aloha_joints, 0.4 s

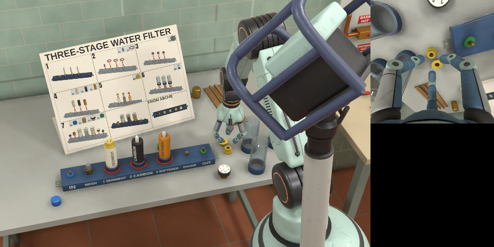R joints 54 31 114 11 31 -48, 245 -370 71, 0 0 -100, 96 -28 0, 37, tips 0 -27 147, 23 13 147, -23 13 146. Torso joints 290. Base. Camera -3 930 1266, 22 -72 -65, -95 -30 1
[0.951, 0.545, 1.989, 0.191, 0.547, -0.830, 0.26, 0.000, -0.027, 0.147, 0.023, 0.013, 0.147, -0.023, 0.013, 0.146, 0.290, 0.000, 0.000, 0.000]

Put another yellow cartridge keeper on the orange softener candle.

[0.951, 0.596, 1.987, 0.202, 0.506, -0.614, 0.26, 0.000, -0.027, 0.147, 0.023, 0.014, 0.146, -0.024, 0.013, 0.146, 0.290, 0.000, 0.000, 0.000]
